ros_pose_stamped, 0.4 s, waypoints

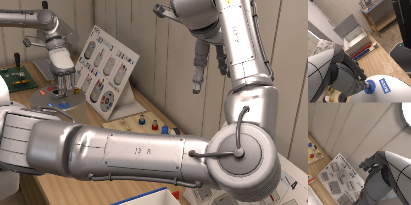R 499 -332 539, 0 0 -100, 100 0 0, 104, tips 9 -10 133, 25 112 135, 7 113 135, -11 113 131. L 542 295 254, 1 -3 -100, 25 97 -3, 1, tips 17 -41 134, 26 -59 136, 7 -58 136, -11 -44 66. Base. Camera -278 -866 980, 65 59 -48, 68 -73 3
right_pose: {position: {x: 0.4992, y: -0.3318, z: 0.5386}, orientation: {x: -0.707, y: -0.707, z: 0.001, w: 0.001}}
right_gripper: {position: 0.1037}
right_thumb: {thumb_x: 0.0088, thumb_y: -0.0099, thumb_z: 0.1331}
right_index: {index_x: 0.0249, index_y: 0.1122, index_z: 0.1349}
right_middle: {middle_x: 0.0065, middle_y: 0.1127, middle_z: 0.1353}
right_ring: {ring_x: -0.0114, ring_y: 0.1131, ring_z: 0.1313}
left_pose: {position: {x: 0.5416, y: 0.2951, z: 0.2541}, orientation: {x: 0.128, y: 0.992, z: -0.015, w: 0.006}}
left_gripper: {position: 0.0008}
left_thumb: {thumb_x: 0.0170, thumb_y: -0.0412, thumb_z: 0.1342}
left_index: {index_x: 0.0262, index_y: -0.0585, index_z: 0.1357}
left_middle: {middle_x: 0.0067, middle_y: -0.0580, middle_z: 0.1360}
left_ring: {ring_x: -0.0105, ring_y: -0.0444, ring_z: 0.0659}
base: {forward: 0.0000, left: 0.0000, turn_left: 0.000}

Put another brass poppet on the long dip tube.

right_pose: {position: {x: 0.4991, y: -0.3318, z: 0.5386}, orientation: {x: -0.707, y: -0.707, z: 0.000, w: 0.001}}
left_pose: {position: {x: 0.5433, y: 0.2951, z: 0.2510}, orientation: {x: 0.128, y: 0.992, z: -0.015, w: 0.006}}
left_gripper: {position: 0.0000}
left_thumb: {thumb_x: 0.0173, thumb_y: -0.0455, thumb_z: 0.1330}
left_index: {index_x: 0.0247, index_y: -0.0561, index_z: 0.1344}
left_middle: {middle_x: 0.0066, middle_y: -0.0564, middle_z: 0.1354}
left_ring: {ring_x: -0.0105, ring_y: -0.0441, ring_z: 0.0662}
base: {forward: 0.0000, left: -0.0001, turn_left: 0.000}
